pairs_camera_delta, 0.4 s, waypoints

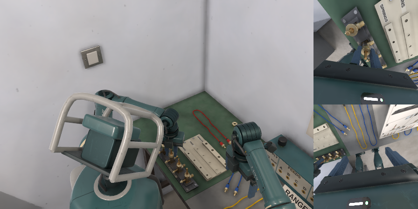R 267 241 975, 8 76 64, 39 56 -73, 110. L 65 213 1336, 7 77 63, 97 11 -24, 25. Base. Camera 1096, -8 -77 -64

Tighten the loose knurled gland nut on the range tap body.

R: position x=+0 y=+0 z=+0 | L: position x=+0 y=+1 z=-1 rotation rx=+3.0 ry=+39.9 rz=+32.7 grip=-12 | base forward=+0 left=+0 turn_left=+0.0
